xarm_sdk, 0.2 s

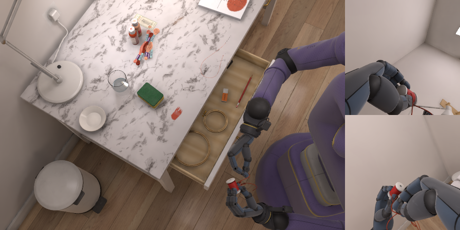R 488 -36 973, -2 95 -31, 100 -1 -8, 0, tips 17 40 104, 26 39 106, 7 39 106. L 533 6 977, 24 -89 38, -84 -39 -38, 9, tips 19 -26 105, 26 -50 106, 7 -51 106. Camera 675 89 1976, -2 -34 -94, -97 25 -7
right.set_servo_cartesian([488.3, -36.3, 972.8, -165.5, -71.5, 75.9])
right.set_gripper_position(0)
right.move_thumb(16.9, 40.0, 104.4)
right.move_index(26.3, 39.4, 106.1)
right.move_middle(7.2, 39.5, 106.1)
left.set_servo_cartesian([532.7, 6.3, 977.2, -44.9, -57.2, 155.0])
left.set_gripper_position(90)
left.move_thumb(18.9, -26.1, 105.1)
left.move_index(26.3, -50.5, 106.3)
left.move_middle(7.2, -50.5, 106.3)

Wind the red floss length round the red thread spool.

right.set_servo_cartesian([488.5, -21.9, 1009.5, -173.1, -62.8, 82.5])
right.move_thumb(22.9, 73.7, 80.7)
right.move_index(26.3, 14.3, 85.8)
right.move_middle(7.2, 25.4, 96.8)
left.set_servo_cartesian([532.7, 6.6, 977.4, -45.0, -57.3, 155.1])
left.set_gripper_position(0)
left.move_thumb(17.9, -39.4, 101.1)
left.move_index(26.3, -41.3, 102.3)
left.move_middle(7.2, -45.4, 104.3)
